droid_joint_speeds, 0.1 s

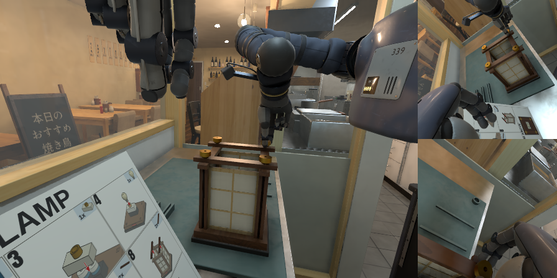R joints 101 6 -105 106 113 -107 -154, 357 -44 239, -1 0 -100, -31 -95 0, 18, tips 15 31 124, 24 64 125, 6 64 125, -10 40 64, -21 39 58. L joints 88 60 -65 72 119 -102 -69, 521 370 384, 0 0 -100, 0 100 0, 20, tips 15 -29 124, 24 -65 125, 6 -64 125, -10 -40 66, -21 -39 60. Torso joints 760. Base. Camera 482 520 380, 4 -97 -24, -100 -5 2

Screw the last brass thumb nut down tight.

[-0.06, 0.08, 0.02, -0.13, 0.22, 0.06, 0.41, 0.97, 0.000, 0.000, 0.000, -0.003, -0.013, -0.001, 0.006, -0.009, -0.003, 0.000, 0.000, -0.022, 0.000, 0.000, 0.000, 0.00, 0.00, 0.00, 0.00, 0.00, 0.00, 0.00, 0.79, 0.000, 0.000, 0.000, 0.000, 0.000, 0.000, 0.000, 0.000, 0.000, 0.000, 0.000, 0.000, 0.000, 0.000, 0.000, 0.000, 0.000, 0.000, 0.00]
